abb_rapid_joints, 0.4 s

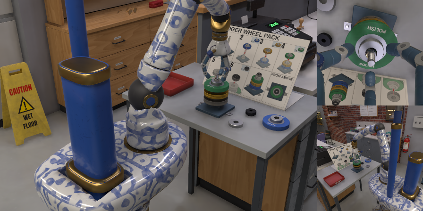R joints 31 22 42 103 -17 62 -55, 491 18 155, -1 -1 -100, 31 95 -1, 55, tips 0 -36 147, 31 18 146, -31 18 147. Torso joints 571. Base. Camera -687 -736 726, 66 60 -45, 67 -74 -2
MoveAbsJ [30.9,21.9,41.6,103.3,-16.8,61.5,-54.9], vmax, fine, tool0;
g_MoveTo 55.2;
Set_thumb [0.0,-35.6,146.9];
Set_index [30.9,17.7,146.4];
Set_middle [-30.7,18.1,146.7];
Set_torso [570.7];
Set_base [0.0,0.0,0.0];

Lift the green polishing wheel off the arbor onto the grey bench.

MoveAbsJ [31.8,24.0,42.9,105.8,-19.4,57.8,-52.8], vmax, fine, tool0;
g_MoveTo 44.8;
Set_thumb [0.0,-29.5,146.9];
Set_index [26.9,15.8,146.3];
Set_middle [-26.7,15.1,146.7];
Set_torso [571.6];
Set_base [0.1,0.1,0.0];
